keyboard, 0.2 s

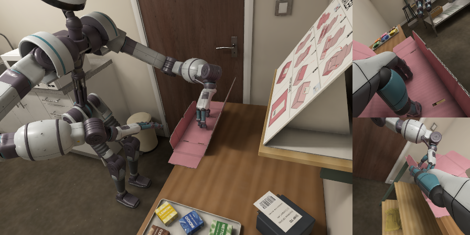R -286 681 779, 18 98 12, 80 -21 56, 35, tips 72 128 92, 37 177 120, 6 189 125. L 39 714 952, 1 100 -1, 38 0 93, 75, tips 21 -10 153, 30 -105 154, 6 -105 154. Base. Camera 1576, -9 58 81, 99 16 0

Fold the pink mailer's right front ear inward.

R> d2 r16 s29 q1
